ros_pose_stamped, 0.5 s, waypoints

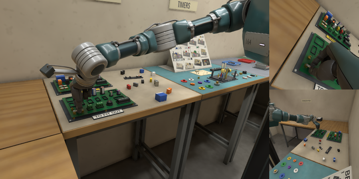R 640 75 882, 2 0 -100, 60 -80 1, 0, tips 14 40 124, 16 55 126, 6 44 70, -10 41 62, -21 39 56. Base. Camera 398 572 1178, 9 -92 -38, -99 -12 5
pose: {position: {x: 0.6405, y: 0.0754, z: 0.8816}, orientation: {x: 0.949, y: 0.315, z: 0.009, w: 0.003}}
gripper: {position: 0.0000}
thumb: {thumb_x: 0.0142, thumb_y: 0.0401, thumb_z: 0.1245}
index: {index_x: 0.0161, index_y: 0.0545, index_z: 0.1263}
middle: {middle_x: 0.0063, middle_y: 0.0437, middle_z: 0.0696}
ring: {ring_x: -0.0097, ring_y: 0.0410, ring_z: 0.0620}
little: {little_x: -0.0214, little_y: 0.0393, little_z: 0.0565}
base: {forward: 0.0000, left: 0.0000, turn_left: 0.000}

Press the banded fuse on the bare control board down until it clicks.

pose: {position: {x: 0.6409, y: 0.0752, z: 0.8766}, orientation: {x: 0.949, y: 0.315, z: 0.007, w: 0.004}}
gripper: {position: 0.0001}
thumb: {thumb_x: 0.0141, thumb_y: 0.0386, thumb_z: 0.1252}
index: {index_x: 0.0160, index_y: 0.0557, index_z: 0.1264}
middle: {middle_x: 0.0063, middle_y: 0.0437, middle_z: 0.0695}
ring: {ring_x: -0.0097, ring_y: 0.0410, ring_z: 0.0623}
little: {little_x: -0.0216, little_y: 0.0391, little_z: 0.0566}
